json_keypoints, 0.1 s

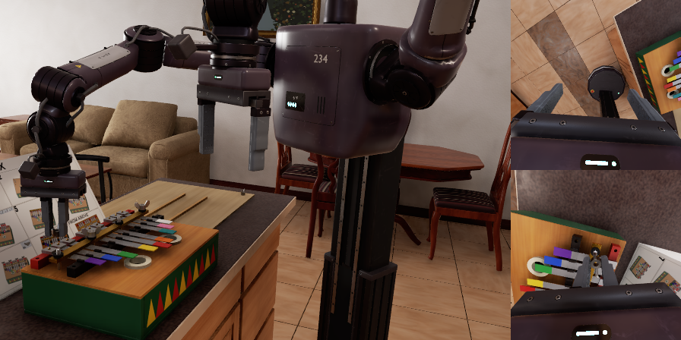R 605 -217 188, 0 0 -100, 79 -62 0, 17. L 476 186 411, 0 0 -100, 0 -100 0, 110. Base. Camera 867 714 548, -62 -75 -24, -78 63 5
{"right": {"points": [604.7, -216.9, 308.3, 590.6, -205.8, 188.2, 619.6, -228.6, 188.4]}, "left": {"points": [476.3, 185.6, 530.7, 476.3, 120.7, 410.6, 476.3, 250.7, 410.7]}, "base": [0.0, 0.0, 0.000]}

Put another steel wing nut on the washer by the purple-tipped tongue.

{"right": {"points": [605.5, -216.2, 304.1, 597.7, -210.4, 184.1, 613.5, -222.7, 184.1]}, "left": {"points": [477.7, 185.9, 530.0, 477.4, 121.0, 409.9, 477.4, 251.0, 410.0]}, "base": [0.1, 0.1, 0.000]}
